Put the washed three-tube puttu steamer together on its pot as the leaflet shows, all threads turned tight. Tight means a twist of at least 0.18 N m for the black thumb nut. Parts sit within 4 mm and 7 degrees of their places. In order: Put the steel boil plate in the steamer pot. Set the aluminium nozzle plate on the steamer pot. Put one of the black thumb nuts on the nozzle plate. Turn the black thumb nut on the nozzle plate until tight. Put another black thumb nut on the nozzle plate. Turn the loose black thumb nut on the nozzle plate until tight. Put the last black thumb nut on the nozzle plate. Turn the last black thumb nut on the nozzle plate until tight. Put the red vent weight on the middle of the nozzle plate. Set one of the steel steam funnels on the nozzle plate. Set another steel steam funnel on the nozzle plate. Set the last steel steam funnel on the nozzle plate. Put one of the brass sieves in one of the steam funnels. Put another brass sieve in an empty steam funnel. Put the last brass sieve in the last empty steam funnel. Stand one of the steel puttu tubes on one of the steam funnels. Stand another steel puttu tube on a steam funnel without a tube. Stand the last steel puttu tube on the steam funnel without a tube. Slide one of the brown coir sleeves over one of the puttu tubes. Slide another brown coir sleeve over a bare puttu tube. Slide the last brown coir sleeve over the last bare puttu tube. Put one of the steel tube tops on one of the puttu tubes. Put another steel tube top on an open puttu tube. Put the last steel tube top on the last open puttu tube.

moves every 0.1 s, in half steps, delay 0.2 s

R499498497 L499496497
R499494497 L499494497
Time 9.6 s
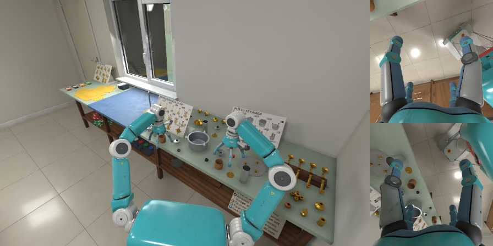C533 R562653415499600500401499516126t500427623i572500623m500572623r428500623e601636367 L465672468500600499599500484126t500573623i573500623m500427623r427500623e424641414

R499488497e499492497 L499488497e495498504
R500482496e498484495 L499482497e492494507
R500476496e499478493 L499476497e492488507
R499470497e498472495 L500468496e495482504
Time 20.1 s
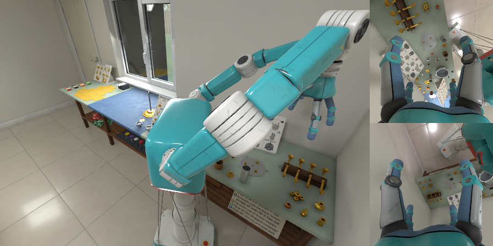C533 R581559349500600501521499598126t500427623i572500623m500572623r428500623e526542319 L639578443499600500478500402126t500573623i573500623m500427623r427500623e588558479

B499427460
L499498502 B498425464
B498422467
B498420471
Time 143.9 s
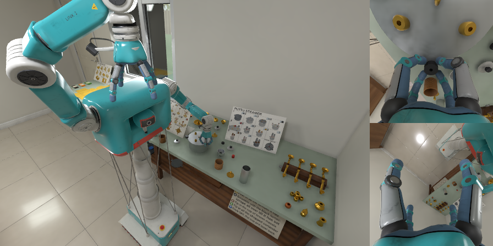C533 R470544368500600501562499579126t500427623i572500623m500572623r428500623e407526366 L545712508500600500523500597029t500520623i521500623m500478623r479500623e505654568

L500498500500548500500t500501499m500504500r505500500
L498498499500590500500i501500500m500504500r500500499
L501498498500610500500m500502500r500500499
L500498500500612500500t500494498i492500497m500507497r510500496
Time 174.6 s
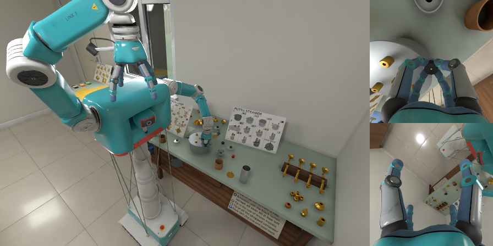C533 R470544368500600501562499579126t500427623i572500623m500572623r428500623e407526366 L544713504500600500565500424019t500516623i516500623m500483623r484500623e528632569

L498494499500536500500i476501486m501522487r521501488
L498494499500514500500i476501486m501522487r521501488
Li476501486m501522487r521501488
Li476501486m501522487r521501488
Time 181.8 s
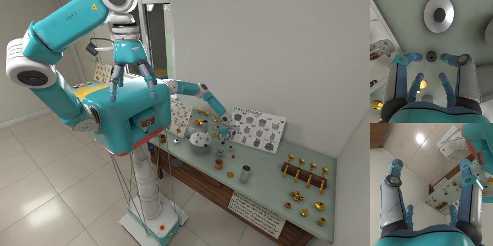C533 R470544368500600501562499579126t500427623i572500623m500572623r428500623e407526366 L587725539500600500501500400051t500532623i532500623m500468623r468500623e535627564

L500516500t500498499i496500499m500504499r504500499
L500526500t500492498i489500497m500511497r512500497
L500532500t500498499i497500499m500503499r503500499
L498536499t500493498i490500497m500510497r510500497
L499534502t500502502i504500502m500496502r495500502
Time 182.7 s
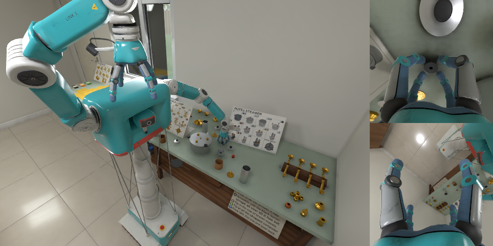C533 R470544367500600501562499579126t500427623i572500623m500572623r428500623e407526366 L587736538500600500501500400041t500528623i526500622m500474622r474500623e535635559

hold
Lt500494500i495500500m500505500r505500500
hold
Lt500494500i495500500m500505500r505500500
Lt500494500i495500500m500505500r505500500
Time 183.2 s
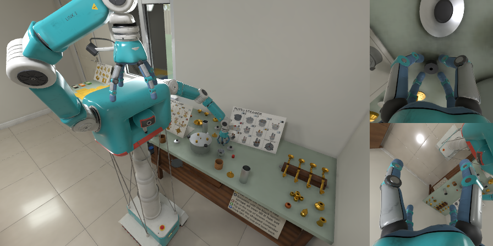C533 R470544368500600501562499579126t500427623i572500623m500572623r428500623e407526366 L587736538500600500501500400040t500526624i527500623m500473623r473500623e535636559

Lt500494500i495500500m500505500r505500500
Lt500494500i495500500m500505500r505500500
Lt500494500i495500500m500506500r506500500
Lt500498500i495500500m500503500r506500500
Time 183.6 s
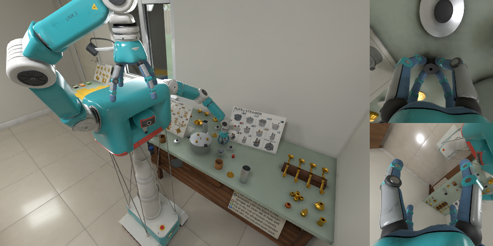C533 R470544368500600501562499579126t500427623i572500623m500572623r428500623e407526366 L587736538500600500501500400027t500519624i521500623m500479623r479500623e535636559

Lt500500499i499500499m500501499r506500499
Lt500494498i495500498m500507497r505500498
Lt500488494i486500493m500516493r513500493
Lt500483491i477500488m500523488r520500488
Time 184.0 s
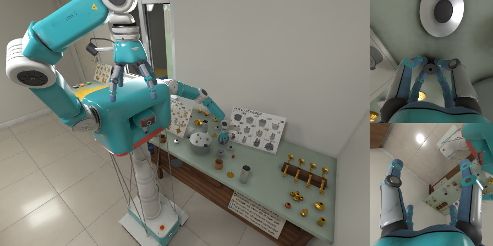C533 R470544367500600501562499579126t500427623i572500623m500572623r428500623e407526366 L587736538500600500501500400025t500517624i520500624m500479624r483500624e535636559

Lt500482490i475500486m500525486r522500487
Lt500484491r520500488
Lm500526486
Lm500525487
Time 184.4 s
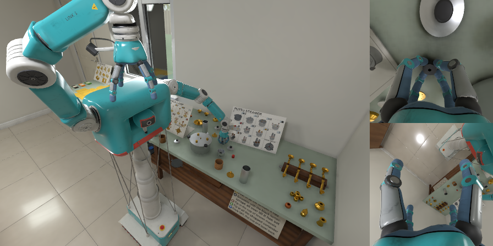C533 R470544367500600501562499579126t500427623i572500623m500572623r428500623e407526366 L587736538500600500501500400020t500514623i518500623m500480623r485500622e535636559

Lt500487493i479500489m501522489r516500491
Lt500489495i483500491m501519491r513500493
Lm501520490
Lm501520490r513499493
L500490500i482499491m501520490r513499493
L499474502
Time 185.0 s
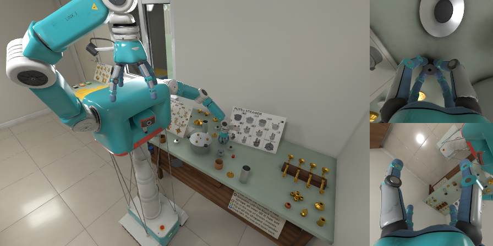C533 R470544368500600501562499579126t500427623i572500623m500572623r428500623e407526366 L587736538500600500501500400021t500515623i518500623m500480623r485500622e535636559

L496456503498484499500i482499491m501520490r513499493
L492440502497456501500i482499491m501520490r514499493
L488436505499430502500i482499491m501520490r514499493
L486444504500414500500i482499491m501520490r513499493
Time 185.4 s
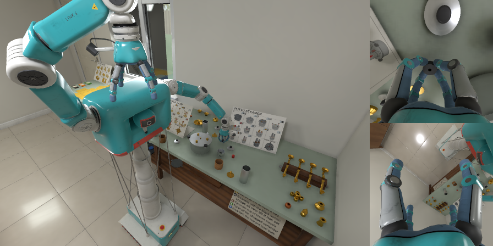C533 R470544367500600501562499579126t500427623i572500623m500572623r428500623e407526366 L586730538500600500510500401021t500515623i518500623m500480623r485500622e535632562

L482456504500406500500t500488494i481499491m502521490r514499493
L480464503497404501500t500486493i479499489m502523488r517499491
L479468505497404501500t500485492i477499487m502525486r519499490
L481470506499404502500t500484491i476499486m502526485r520499489
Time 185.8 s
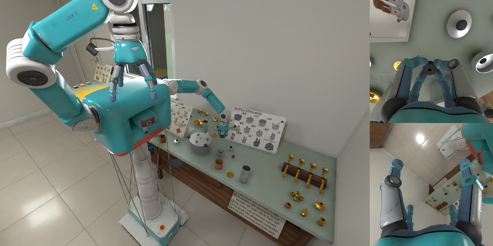C533 R470544367500600501562499579126t500427623i572500623m500572623r428500623e407526366 L583719539500600500569500427021t500515623i518500623m500480623r485500622e534622568

L479472505500404500500i476499486m502526485r519499489
L479472505500402500500i476499486m502525486r519499489
L479474505497404501500i476498486m502525486r519498489
L477476506497404501500i476498486m502525486r519498489
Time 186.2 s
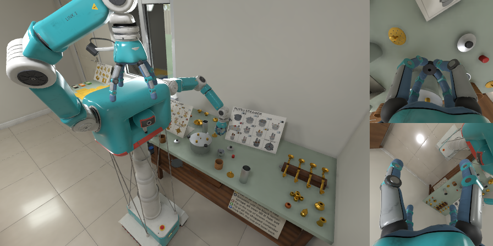C533 R470544368500600501562499579126t500427623i572500623m500572623r428500623e407526366 L579713540500600500600500492020t500514623i518500623m500480623r485500622e532615573

L476476507500404500500i476498486m502525486r519498489
L474476506500404500500i476498486m502525486r519498489
L474476506499404502500i476498486m502525486r519498490
L471476507499404502500t501485492i476498486m503525486r519498490
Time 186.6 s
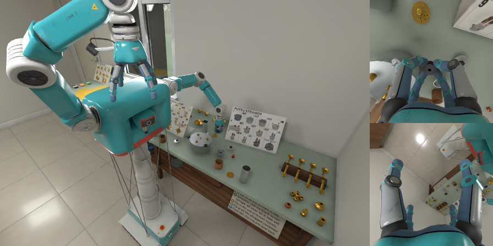C533 R470544368500600501562499579126t500427623i572500623m500572623r428500623e407526366 L574708542500600500580500560020t500514623i518500623m500480623r485500622e530608576

L467474507499404502500t501485492i476498486m503525486r519498490
L460472508498404499500t501485492i476498486m503525486r519498489
L451474510500418500500t501485492i476498486m503525486r519498489
L449482511499444502500t501485492i476498486m503525486r519498489
